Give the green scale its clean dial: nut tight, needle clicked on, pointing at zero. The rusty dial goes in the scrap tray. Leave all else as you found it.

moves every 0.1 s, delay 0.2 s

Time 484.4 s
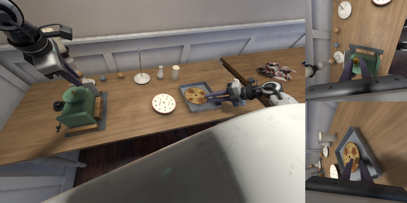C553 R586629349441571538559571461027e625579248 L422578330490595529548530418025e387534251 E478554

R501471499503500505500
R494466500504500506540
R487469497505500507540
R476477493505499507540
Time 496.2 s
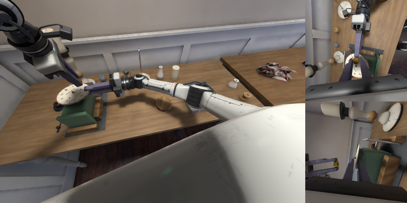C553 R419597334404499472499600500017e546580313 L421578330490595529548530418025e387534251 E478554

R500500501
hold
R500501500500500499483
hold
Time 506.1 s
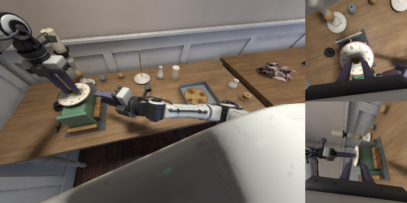C553 R443590319410521538519598492030e576593301 L405596330500600500600500501034e391536256 E478554

L500501500500457500500
L500501500500444500500
L500500500500441500500
L500500500500441500500
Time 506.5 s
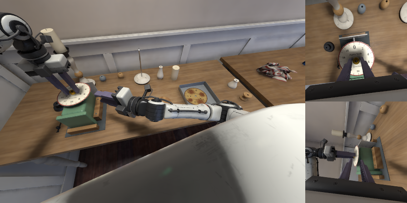C553 R443590319410521538520598492030e576593301 L405596330500600500594500533034e391536256 E478554

L500500500500441500500
L500500500500441500500
L500499500500441500500
L500499500501440500500
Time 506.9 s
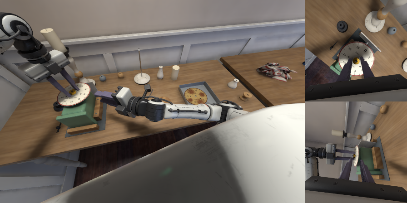C553 R443590319410521538520598492030e576593300 L405596330500600500533500594034e391537256 E478554

L500500500501440500500
L500500500500441500500
L500500500500441500500
L500499500500441500500
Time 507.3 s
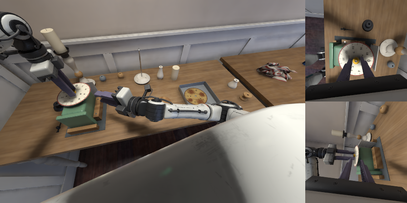C553 R443590319410521538520598492030e576593300 L405596330500600500447499584034e391537256 E478554

L500499500500441500500
L500500500501441500500
L500500500501441500500
L500499500500441500500
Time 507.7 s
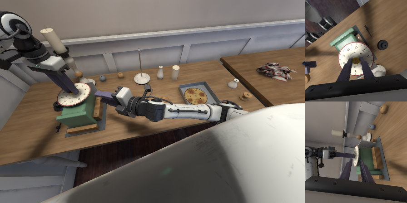C553 R443590319410521538520598492030e576593301 L405595330500600500401500511034e392538257 E478554

L500499500500441500500
L500500500500441500500
L500500500500441500500
L500500500500440500500
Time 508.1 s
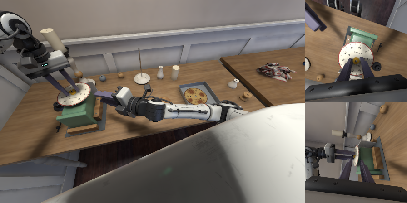C553 R443590319410521538520598492030e576593301 L405595330500600500429500429034e392538257 E478554

L500499500500442500466
L500499500500461500500
L500500500500485500500
hold
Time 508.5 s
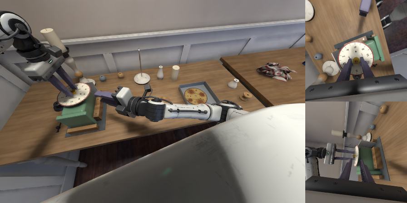C553 R443590319410521538520598492030e576593300 L405595330500600500511500401034e392539257 E478554

L500500500500500500500
hold
L500500500500502500500
L500500500500520500500
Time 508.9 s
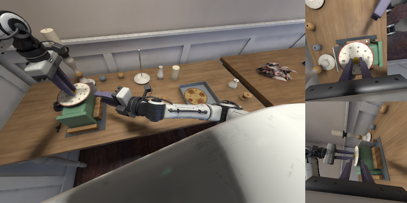C553 R443590319410521538520598492030e576593300 L405595330500600500524500403026e392539257 E478554

L500500500500544500500
L500500500500556500500
L500500500500559500500
L500500500500559500500
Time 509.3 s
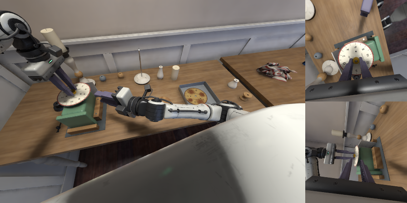C553 R443590319410521538520598492030e576593300 L405595330500600500491500400026e392539257 E478554

L500500500500559500500
L500500500500559500500
L500500500500559500500
L500500500500559500500
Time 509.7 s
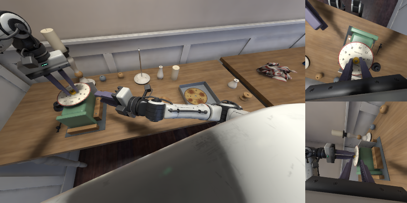C553 R443590319410521538520598492030e576593301 L405595330500600500417500444026e392538257 E478554

L500500500500560500500
L500500500500560500500
L500500500500559500500
L500500500500559500500
